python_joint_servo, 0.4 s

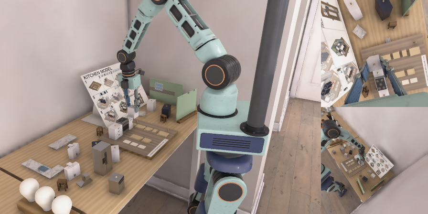R joints 29 40 -2 106 -11 33 -90, 430 -281 114, -4 -13 -99, -93 36 0, 39. Torso joints 453. Base. Camera 117 888 662, 13 -90 -41, -99 -15 1
arm.servo_j([0.507, 0.693, -0.039, 1.855, -0.194, 0.576, -1.576])
arm.gripper.move(0.039)
torso.move(0.453)
base.move(0.000, 0.000, 0.000)

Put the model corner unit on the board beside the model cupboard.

arm.servo_j([0.501, 0.752, -0.046, 1.856, -0.204, 0.510, -1.560])
arm.gripper.move(0.033)
